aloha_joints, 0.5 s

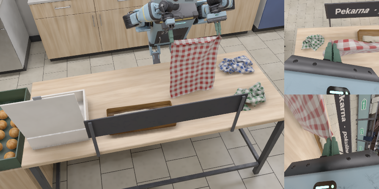R joints 151 26 -79 72 77 -91 -45, 654 -172 451, 69 0 -72, 72 0 69, 3. L joints 156 17 -88 63 84 -87 30, 662 123 463, 68 0 -73, -19 -96 -18, 2. Torso joints 363. Base. Camera 1966 -582 1386, -69 11 -71, 19 98 -3
[2.731, 0.298, -1.535, 1.095, 1.470, -1.520, 0.530, 0.02, 2.630, 0.452, -1.379, 1.263, 1.349, -1.588, -0.778, 0.03, 0.363, 0.000, 0.000, 0.000]

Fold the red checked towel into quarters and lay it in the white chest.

[2.729, 0.382, -1.519, 1.305, 1.516, -1.592, 0.653, 0.00, 2.608, 0.529, -1.352, 1.453, 1.405, -1.670, -0.665, 0.05, 0.363, 0.000, 0.000, 0.000]
